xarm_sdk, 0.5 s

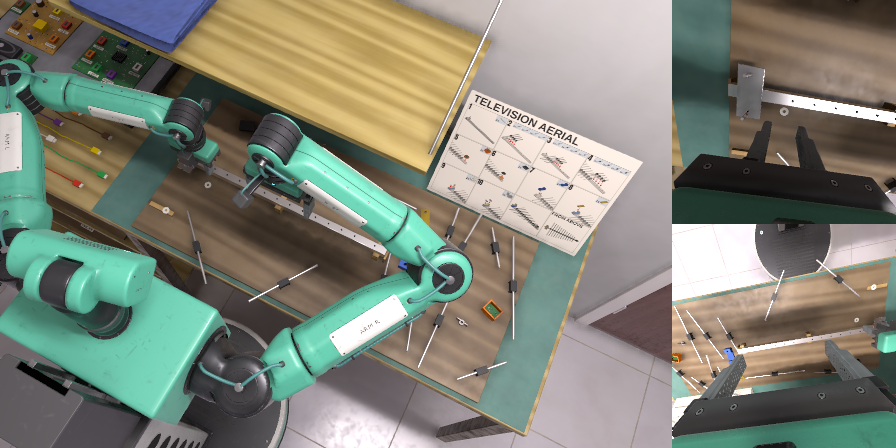R 403 -135 354, 0 0 -100, 0 100 0, 110. L 487 152 107, 1 0 -100, 0 -100 0, 34. Base. Camera 8 -413 1343, 37 15 -92, 45 -89 4
right.set_servo_cartesian([403.2, -135.4, 354.0, -180.0, -0.1, -180.0])
right.set_gripper_position(850)
left.set_servo_cartesian([487.4, 151.7, 107.3, 179.9, -0.3, 0.0])
left.set_gripper_position(266)
base.move(0.0, 0.0, 0.0)

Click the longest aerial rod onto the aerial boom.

right.set_servo_cartesian([403.0, -135.7, 353.9, -180.0, -0.1, -180.0])
left.set_servo_cartesian([487.6, 151.6, 80.1, 179.8, -0.5, 0.0])
